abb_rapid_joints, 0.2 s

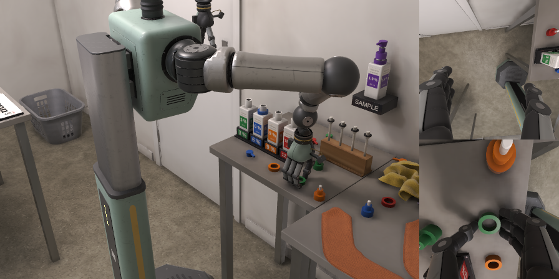R joints 93 46 -124 113 -60 -10 -37, 434 -243 868, 0 0 -100, -98 -19 0, 39, tips 0 -29 145, 23 27 146, 0 28 146, -23 26 146. L joints -16 128 14 113 -68 31 -140, 442 427 1157, 0 0 -100, 0 -100 0, 126, tips 0 76 145, 23 -74 147, 0 -74 147, -23 -74 147. Torso joints 812. Base. Camera -411 -1212 1720, 41 78 -48, 88 -48 -3
T_ROB_R: MoveAbsJ [92.9,45.7,-123.7,113.0,-59.6,-9.7,-36.9], vmax, fine, tool0;
T_ROB_R: g_MoveTo 38.8;
T_ROB_R: Set_thumb [0.0,-28.8,144.5];
T_ROB_R: Set_index [23.0,26.6,146.4];
T_ROB_R: Set_middle [0.0,27.7,146.5];
T_ROB_R: Set_ring [-23.0,25.8,146.3];
T_ROB_L: MoveAbsJ [-16.4,128.4,14.4,113.5,-68.3,30.8,-139.9], vmax, fine, tool0;
T_ROB_L: g_MoveTo 126.1;
T_ROB_L: Set_thumb [0.0,75.7,144.9];
T_ROB_L: Set_index [23.0,-74.1,146.5];
T_ROB_L: Set_middle [0.0,-74.1,146.5];
T_ROB_L: Set_ring [-23.0,-74.1,146.5];
Set_torso [812.1];
Set_base [0.0,0.0,0.0];

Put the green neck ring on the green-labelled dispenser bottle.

T_ROB_R: MoveAbsJ [93.0,45.7,-123.6,113.2,-59.5,-9.8,-36.7], vmax, fine, tool0;
T_ROB_R: g_MoveTo 19.1;
T_ROB_R: Set_thumb [0.0,-9.4,138.5];
T_ROB_R: Set_index [23.0,17.0,143.8];
T_ROB_R: Set_middle [0.0,17.0,143.9];
T_ROB_R: Set_ring [-23.0,15.6,143.8];
